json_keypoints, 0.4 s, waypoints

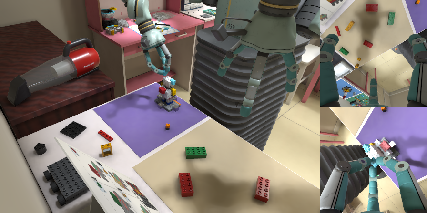R 387 -90 148, -13 53 -84, 20 -81 -55, 13, tips 0 -14 146, 13 7 147, -13 7 147. L 471 323 321, 0 0 -100, 0 -100 0, 142, tips 0 82 147, 71 -41 147, -71 -41 147. Base. Camera 860 542 577, -47 -64 -61, -82 57 2
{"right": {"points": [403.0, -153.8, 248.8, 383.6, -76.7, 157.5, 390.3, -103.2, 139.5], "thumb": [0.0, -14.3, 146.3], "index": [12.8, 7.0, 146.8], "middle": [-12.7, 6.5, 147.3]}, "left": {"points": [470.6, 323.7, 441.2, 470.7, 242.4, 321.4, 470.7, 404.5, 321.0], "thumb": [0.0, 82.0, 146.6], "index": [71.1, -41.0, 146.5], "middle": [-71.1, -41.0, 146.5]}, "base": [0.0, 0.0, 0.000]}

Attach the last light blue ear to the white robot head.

{"right": {"points": [403.0, -153.7, 246.3, 384.3, -82.0, 151.3, 388.5, -98.2, 140.4], "thumb": [0.0, -14.8, 146.6], "index": [6.4, 6.1, 144.4], "middle": [-6.5, 5.8, 144.7]}, "left": {"points": [471.2, 324.0, 440.8, 471.3, 242.7, 320.9, 471.3, 404.8, 320.6]}}
